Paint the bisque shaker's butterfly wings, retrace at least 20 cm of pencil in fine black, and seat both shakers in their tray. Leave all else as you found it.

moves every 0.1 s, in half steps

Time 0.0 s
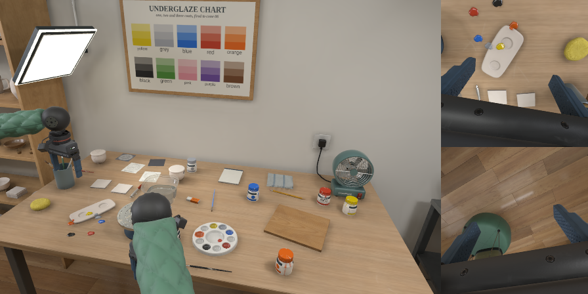C524 R460652375500600500591500458110e491615254 L352638489500600500409500542110e229601462

R498496498 L498498498
R498492498 L498494498
R498484500e503486510 L498484498e512492503
R496472500e503472512 L498470500e510478503
R496460498e503458510 L496460498e510468503
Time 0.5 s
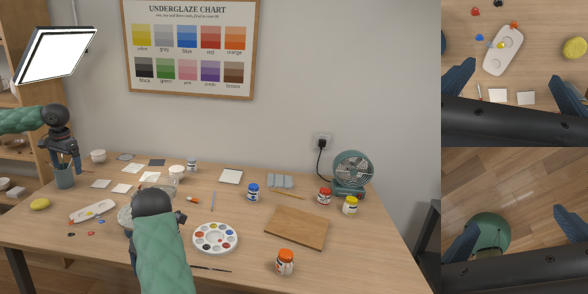C524 R460648375500600500591500458110e491613255 L352634489500600500409500542110e229598462

R496452498e501452510 L496452498e510460501
R498440498e501452512 L498442498e514456501
R498444498e503456512 L498446498e514462501
R498456500e503458512 L498456500e512466503
R498456500e503456512 L498456500e512464503
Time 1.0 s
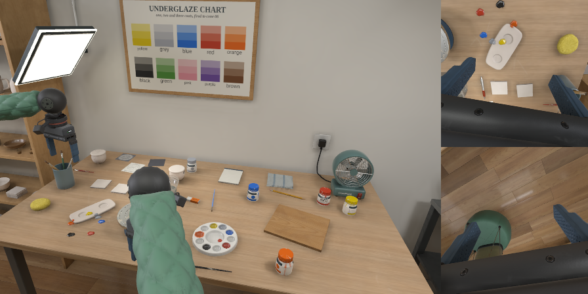C524 R460635375500600500591500458110e491601255 L352621489500600500409500542110e229586462

R498454500e503454510 L498454500e512460503
R496450498e503454510 L496452498e510460501
R496450498e503456510 L496452498e510462501
R498454498e503458512 L496456498e512466503
R498456500e503456512 L498456498e512464503
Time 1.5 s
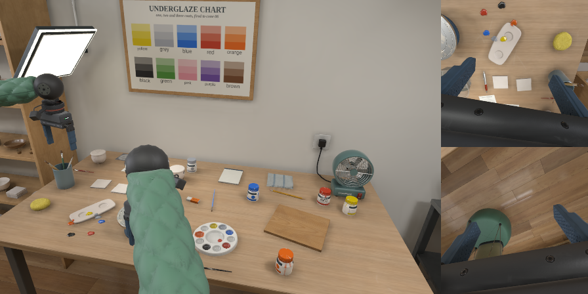C524 R460622375500600500591500458110e491589255 L352609489500600500409500542110e229574462

R498454500e503452510 L498454498e512460503
R496454498e503452510 L498454498e512460503
R496452498e503452510 L496454498e512460503
R496460498e503454510 L496462498e512464503
R498472498e503466510 L496474500e512476503
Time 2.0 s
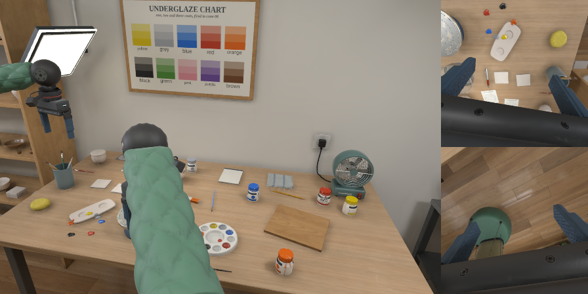C524 R459612375500600500591500458110e491577254 L352598489500600500409500542110e229562462

Re503486510 L498486500
hold
hold
hold
hold
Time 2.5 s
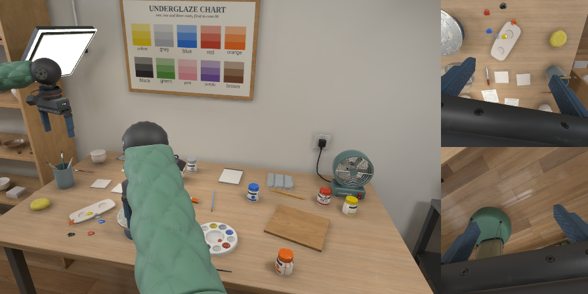C524 R460611375500600500591500458110e491575254 L352598489500600500409500542110e229560462

R506488504502502498500 L504486498502506498500
R523480513502504498500 L516474497506514496500
R552464529504508498500 L538448498512526491500
R580450544508512496500 L560422497517540489500
R595444549510514496500e504476538 L572408496519548485500e558470497
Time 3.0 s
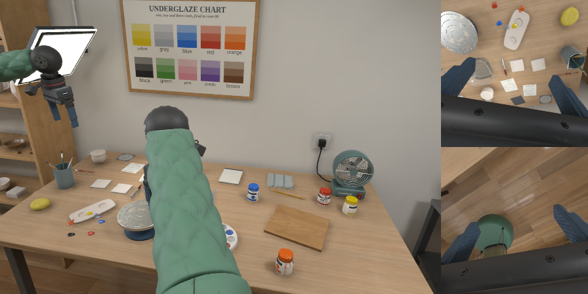C524 R473603383502600504588500452110e491573257 L362585489507599509422500563110e234556462

R599440551510514494500 L574406492519548483500e556474497
R597436553510514494500 L560418495515542483500e548480498
R595436553510516492500 L544438496511532487500
R597436555510516492500 L524464499506518492500
R599438555510516492500
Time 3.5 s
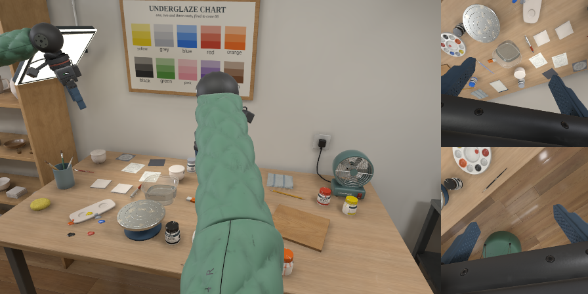C524 R501588398508599511580500440110e491567268 L375569488521597515443500582110e243550461

R597440551508516492500
R599436553508514492500e496464570
R601436553510514492500
R597438549509516490500
R582448542508514492500
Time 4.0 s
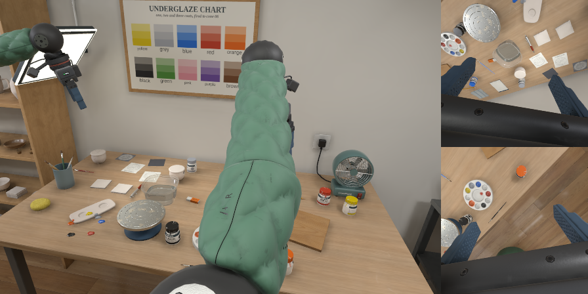C524 R527573412516597516571500429110e490558283 L375569488522597515443500582110e242550461

R562458533506510494500
R535472518
R508486504502502496500
hold
hold
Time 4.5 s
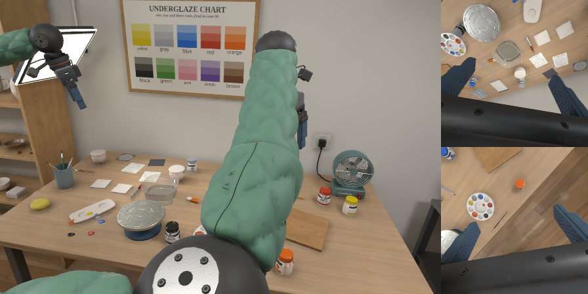C524 R534569415519597518568500427110e489556289 L375569488522597515443500582110e242550460

hold
hold
R496496500
R494492500 L494496498
hold
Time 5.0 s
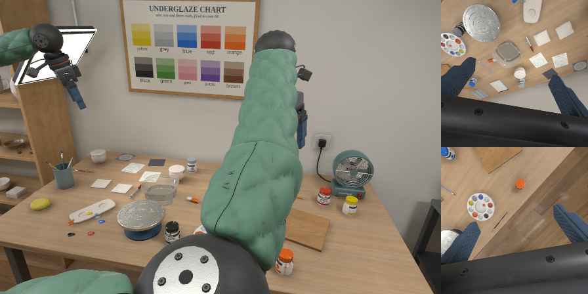C524 R534569416519597518568500427110e489556289 L375569488522597515443500582110e242550461

hold
hold
R496496498
hold
B502496500
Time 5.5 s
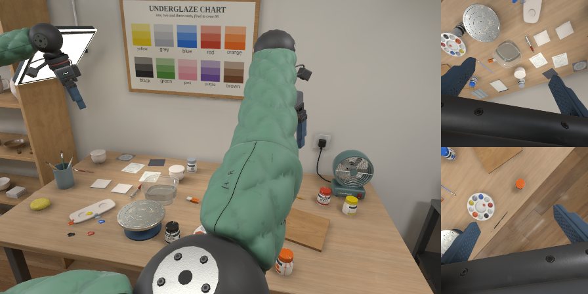C524 R534569415519597518568500427110e489555289 L375569488522597515443500582110e242550460

B505491500
B508486500
B511481499
B514475499
B517470500
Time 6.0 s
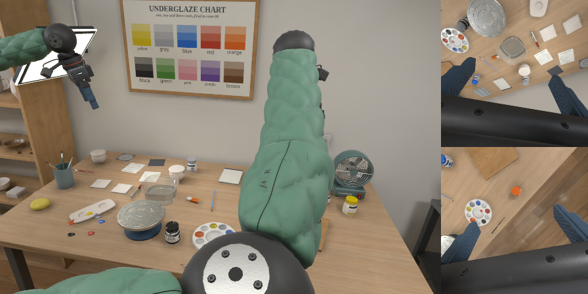C524 R546569416519597518568500427110e499556290 L387569489522597515443500582110e253550461

B520466500
B522461499
B523459499
B526454499
B527453499
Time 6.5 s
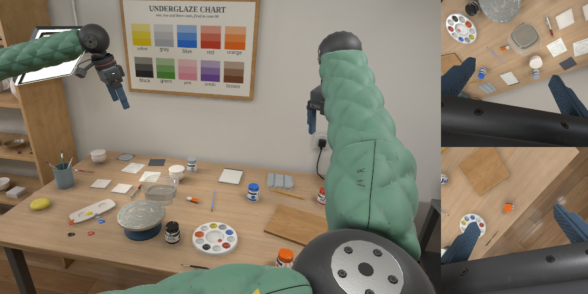C524 R572569417519597518568500427110e524556292 L413569491522597515443500582110e278550464

B529450498
B530447498
B530447499
B530447499
B531446499
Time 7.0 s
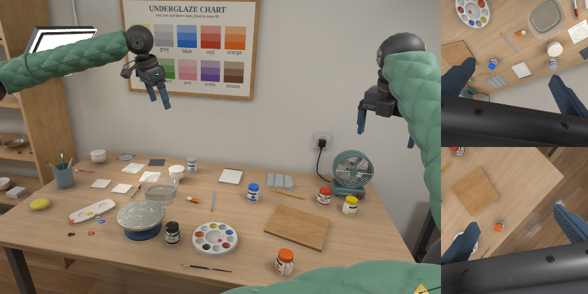C524 R605569419519597518568500426110e557555293 L447569493522597514444500583110e311550466

B530447499
B530447498
B529450499
B528451499
B526454499
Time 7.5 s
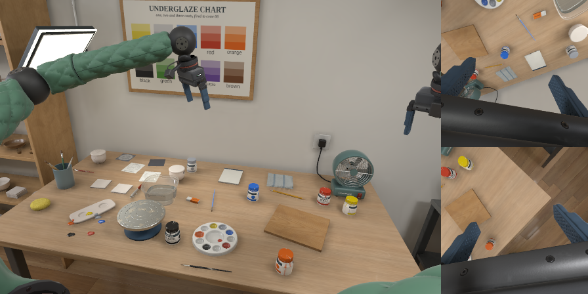C524 R638569420519597518567500426110e589555295 L480569496522597514444500583110e343550469

B524457499
B522460499
B520465499
B517470499
B515474499
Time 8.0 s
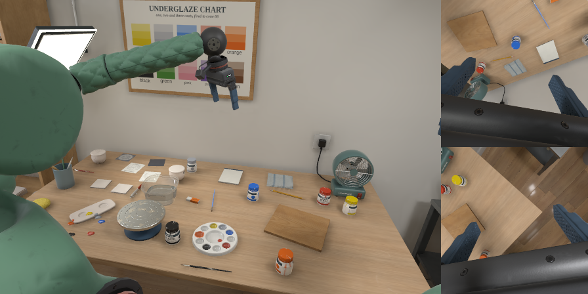C524 R660569421519597517567500426110e612555296 L503569497522597514444500583110e367550471

B512479500
B509485500
B506490500
B503495500
hold
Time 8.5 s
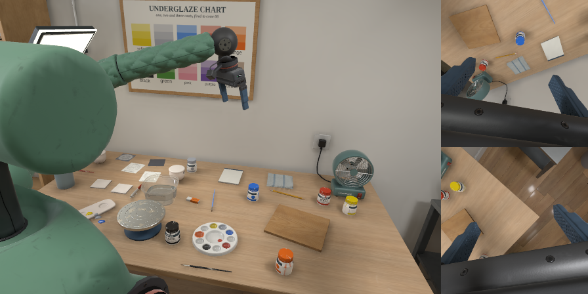C524 R667569422519597517567500426110e621555296 L510569497522597514444500583110e376550472

L496496498
hold
hold
hold
hold
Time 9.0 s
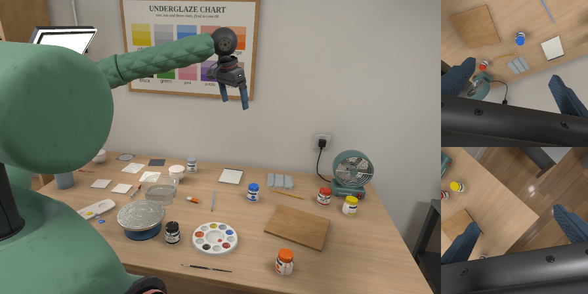C524 R667569422519597517567500426110e621555296 L510569497522597514444500583110e377550472

hold
hold
R488504505498502502470 L500510502500510500460
R477516513494506506500 L506528506500526502460
R456540532489512515500 L517562517498550504460
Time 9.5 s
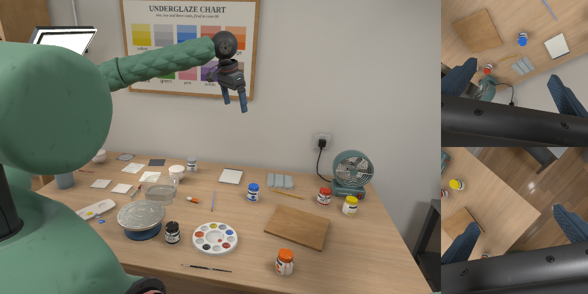C524 R664571423517598514565500424099e621556298 L511573498522597511456500590095e377553472

R436558547485518521500 L525590527496574508460e549568516
R427572558483522521500 L530608533498588508500e561572515
R425570558485522519500 L530608533500592508500e561568509
R423568556489522517500 L525606529502592508500e568566507
R421570556493524514500 L525606527504594508500e580566504
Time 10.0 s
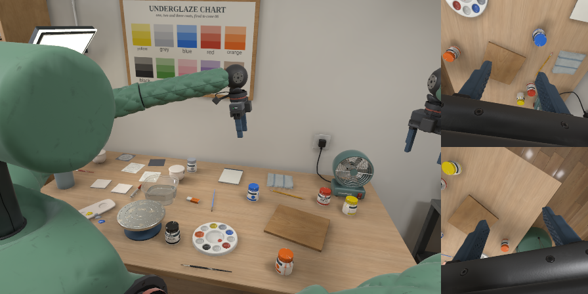C524 R645591440500600499548499412080e619558315 L520603507516599493536501593066e389569476

R425568558495522512500 L526602531506592506500e578558498
R423570562497522510500 L528610533506594506500e584556494
R425570564498522506500 L526608537508592506500
R427570564500522504500 L526606537510592503500
R427572562500524504500e482530575 L528608537510592501500
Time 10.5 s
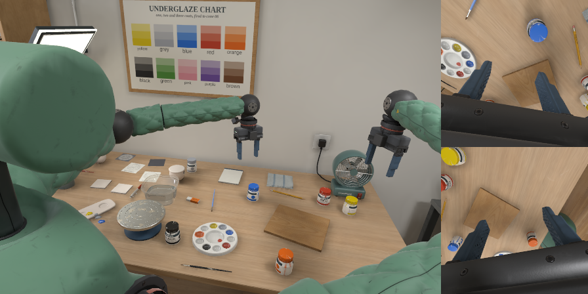C524 R625612457493600498528500404080e616564330 L528634517503600491595500531066e406583475

R427568562500522502500e478526575 L528604537510590501500
R427568562500522504500e474528579 L528604537512592499500
R425570562500522506500e472536582 L530604539512590497500
R425570562500522508500 L526588533510578497500
R423570564501522510500 L519566525508560498500
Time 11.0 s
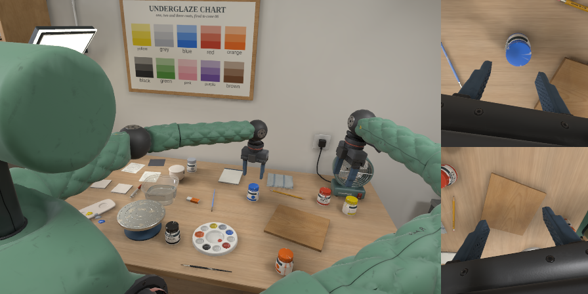C524 R606632474487599499507500400080e612570345 L536661527499600499589500455066e421596471

R423570564501524516500 L509536514506534498500
R423568564501524520500
R419568564503522526500
R421568564506522532500 L498494498500500498500
R421568564508522538500e461584562
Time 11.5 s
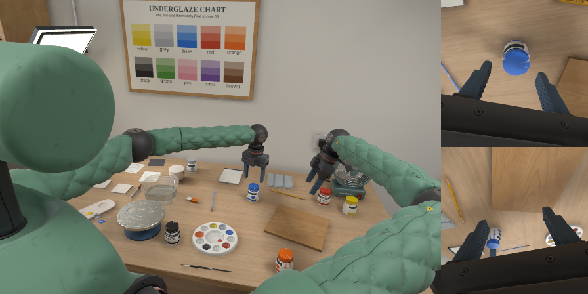C524 R585652492464593506485500401080e605585360 L537664528500600500584500446066e423598470

R419568566508522544500e457592558
R417564568513524551500e455606554 Le530504491
R417564570517524557500
R421558570523522563500
R421556568527522565500
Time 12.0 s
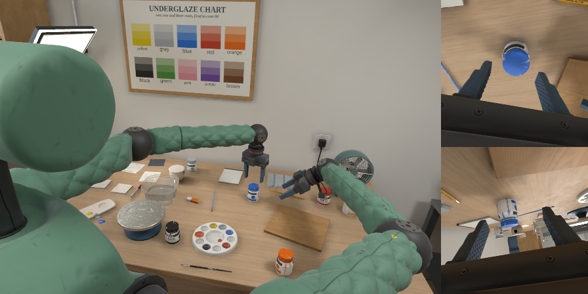C524 R563670511426561528465500406080e596612369 L537664528500600500584500446066e423597470

R437546555525520557500
R452532542520516545500
R473514523513508527500
hold
R498494498
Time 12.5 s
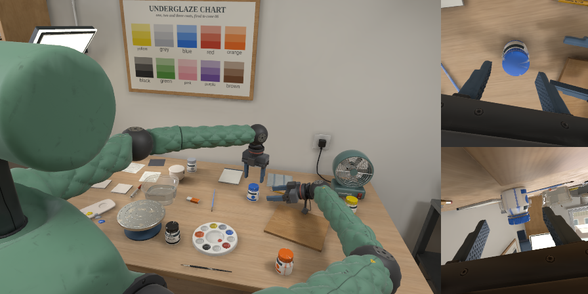C524 R555677519415534541456500410080e587633372 L537664528500600500584500446066e423597470

hold
hold
hold
R492498502 L498506498
R482500505 L500516496
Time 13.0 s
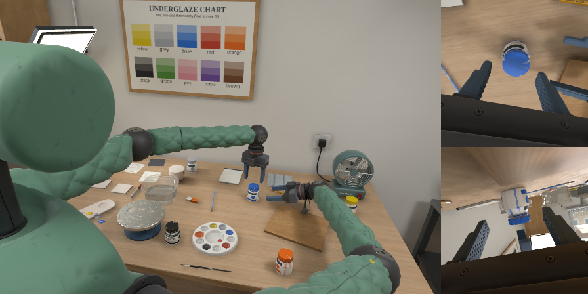C524 R554677520415534541456500410080e586633372 L537665528500600500584500446066e423597470

R469504512 L500532496
R455508518 L500542496
R445514525 L498538496
R443516525 L498524496500500500500
R447516523 L498508498
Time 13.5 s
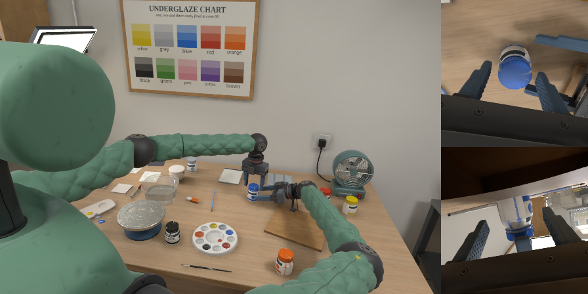C524 R542681526415534541457500410080e580636377 L537675528500600500584500446066e424603469

R451514520
R465510514e454506538
R478504507
R490498503
hold
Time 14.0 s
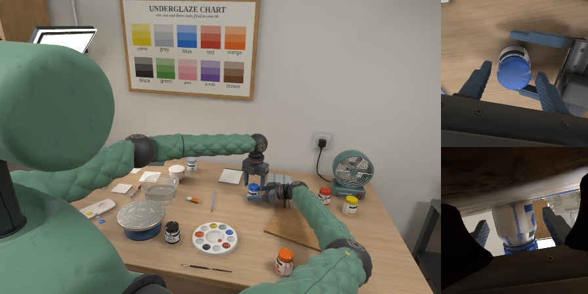C524 R535684529416534541456500410080e576637381 L537675528500600500584500446066e424603469

hold
R498496498500502500460 L496496498500500500460
R498496498500502500460 L496496498500500500460
R498496498500500500460 L498496498500500500460
R498496498500500500460 L498496498500500500490
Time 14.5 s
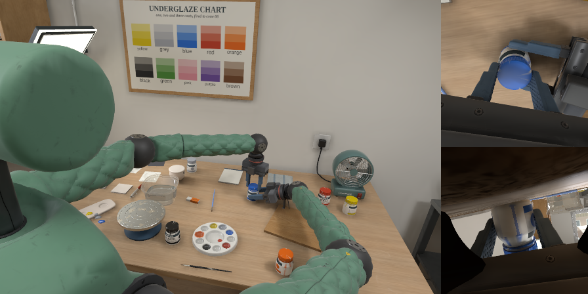C524 R535684529416534541456500410052e576637381 L537675528500600500584500446046e424603469

R498496498500500500460 L498496498500500500490
R498496498502500500490 L496496498500500500490
R498496498502500500490
R498496498500500498490
hold
